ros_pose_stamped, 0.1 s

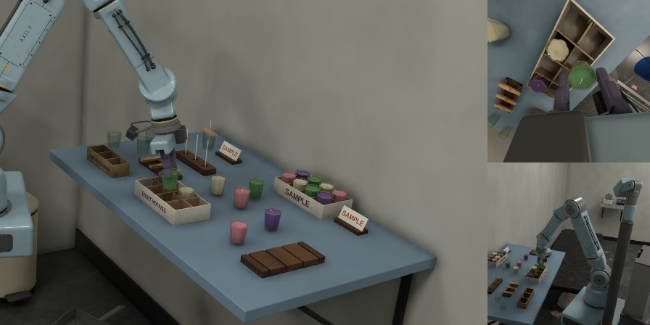R 504 -42 109, 22 -12 -97, -46 -89 0, 38. Base. Camera 20 -1760 806, 34 87 -35, 94 -32 11
pose: {position: {x: 0.5038, y: -0.0419, z: 0.1088}, orientation: {x: 0.964, y: -0.236, z: 0.120, w: 0.031}}
gripper: {position: 0.0377}
base: {forward: 0.0000, left: 0.0000, turn_left: 0.000}

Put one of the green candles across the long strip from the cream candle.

pose: {position: {x: 0.5044, y: -0.0411, z: 0.0898}, orientation: {x: 0.965, y: -0.232, z: 0.120, w: 0.030}}
gripper: {position: 0.0281}
base: {forward: -0.0002, left: 0.0000, turn_left: 0.000}
